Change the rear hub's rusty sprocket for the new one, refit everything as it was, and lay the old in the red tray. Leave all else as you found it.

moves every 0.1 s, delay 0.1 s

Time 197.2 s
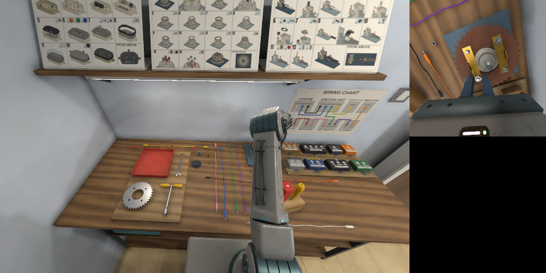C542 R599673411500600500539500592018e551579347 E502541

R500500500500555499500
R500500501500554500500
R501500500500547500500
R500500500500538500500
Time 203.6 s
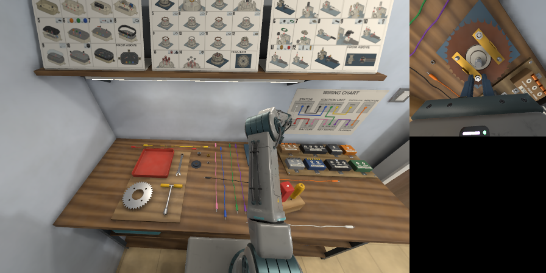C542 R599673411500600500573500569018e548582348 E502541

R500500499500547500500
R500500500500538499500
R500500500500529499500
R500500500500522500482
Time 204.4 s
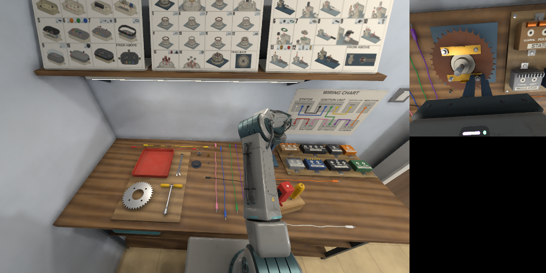C542 R599673411500600500600500502012e543585350 E502541

R500500500500460500500e505495497
R500500500500449500500
R500500500500445500500
R500500500500444501500
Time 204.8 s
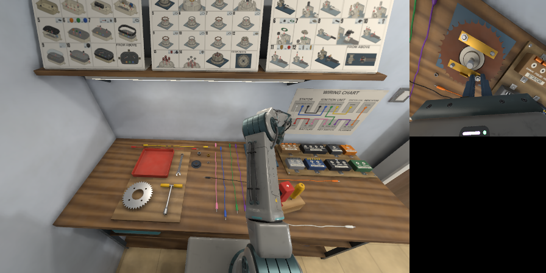C542 R599673411500600500579500561012e546583349 E502541

R499500500500444501500
R499500499500444501500
R499500499500445501500e510494496
R499500499499445500500
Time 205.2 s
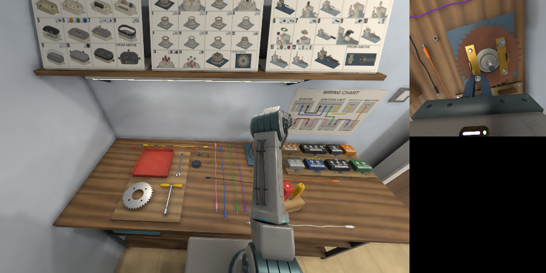C542 R599673411500600501509499600012e551579346 E502541

R499500499499444500500
R499500499499444501500
R499500499499444501500
R499500499500444501500
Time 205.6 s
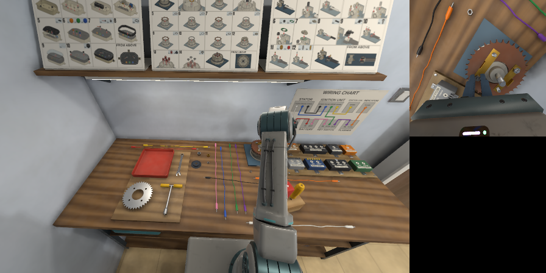C542 R599673411500600500433500574012e556577344 E502541

R499500499500444501500
R499500499499444500500
R499500499499444500500
R499500499499445501500
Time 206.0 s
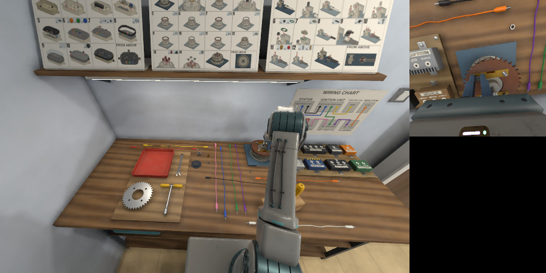C542 R599673411500600500401500511012e562575342 E502541

R499500499500445501500
R500500499500444501500
R500500499499444500500
R500500499499444500500
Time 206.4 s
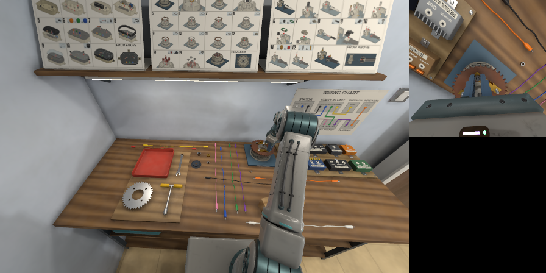C542 R599673411500600500425500434012e568574339 E502541

R500500499500444500500
R499500499500444501500e511501495
R499500499499445501500
R499500499499448500500
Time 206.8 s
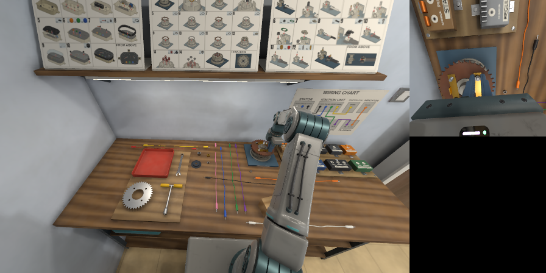C542 R599673411500600500498500400012e574574336 E502541

R500500499500467500500
R500500499500488501500
hold
hold
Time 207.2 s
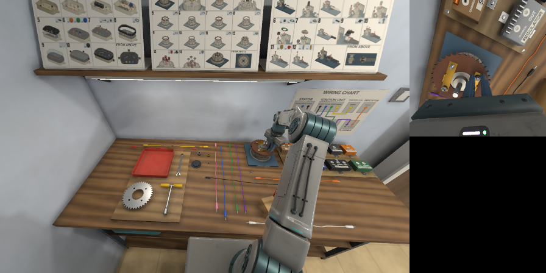C542 R599673411500600500546500411012e577574335 E502541

R500500499500503500510
R499500499500507500506
R500500499500516500500
R500500500500527500500
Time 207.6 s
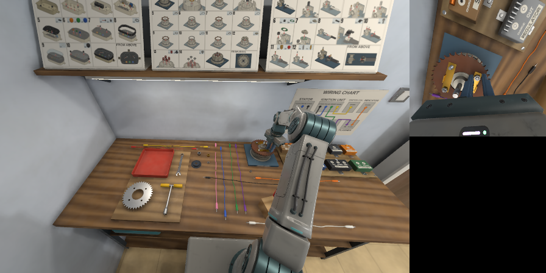C542 R598673411500600500539500408018e577574335 E502541

R500500501500540500500
R500500501500550500500
R500500500500555500500
R500500500500556500500
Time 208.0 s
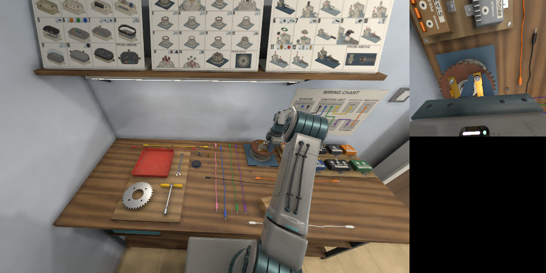C542 R599673411500600500488500401018e573574337 E502541

R500500500500556500500
R500500500500556499500
R500500500500556500500
R500500500500556500500
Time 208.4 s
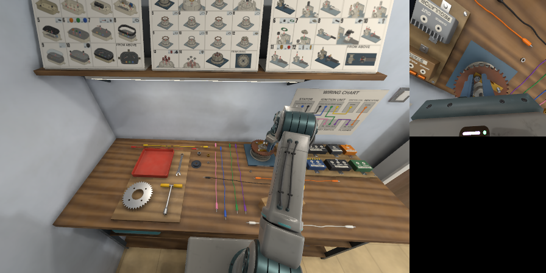C542 R599673411500600500413500451018e567574339 E502541

R500500500500556500500
R500500500500556500500
R500499500500555500500
R500500500500555500500
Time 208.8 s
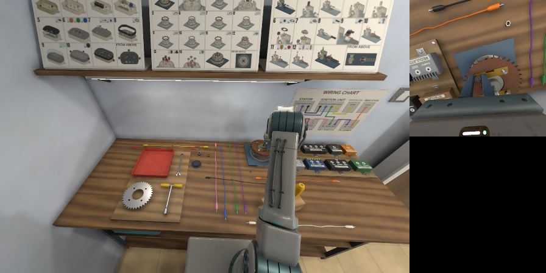C542 R599673411500600500405500531018e562575342 E502541

R500500500500556500500e483506508
R500500500500556500500
R500500500500556500500
R500500499500556500500
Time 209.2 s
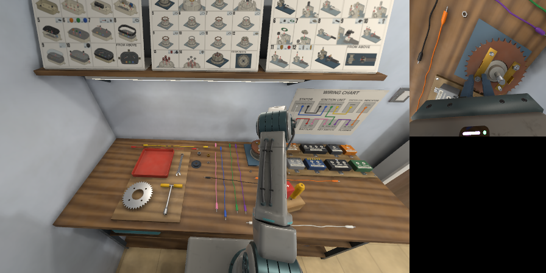C542 R599673411500600500458500591018e555577344 E502541

R500500500500556500500
R500500500500556500500
R500500500500556500500
R500500500500556500500
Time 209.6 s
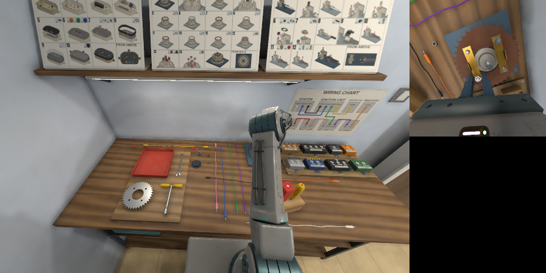C542 R599673411500600500529500596018e550579347 E502541

R500500500500555500500
R500500500500554499500
R500500500500547499500
R500500500500538500500
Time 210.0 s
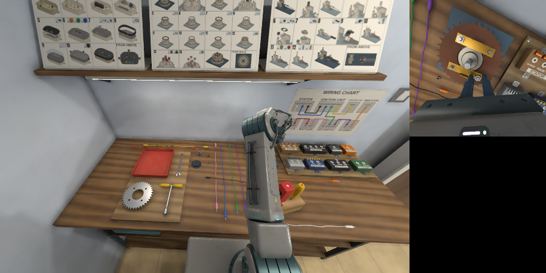C542 R599673411500600500593500536018e545583349 E502541

R500500500500529500500
R500500500500522500482e494506503
R500500500
R500500500500498500500
